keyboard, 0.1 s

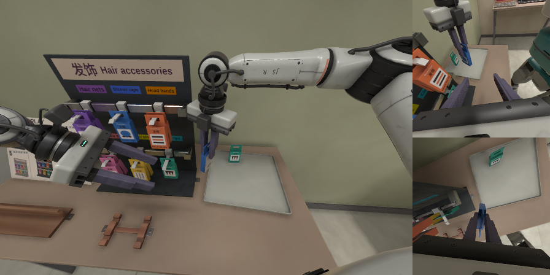R 6 325 333, -5 100 4, 84 6 -54, 19. L -149 297 231, 75 65 15, 19 0 -98, 74. Base. Head -18 38. Camera 578, 0 62 79, 100 0 0

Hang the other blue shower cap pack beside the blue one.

R> a18 r2 s17 q8 x5
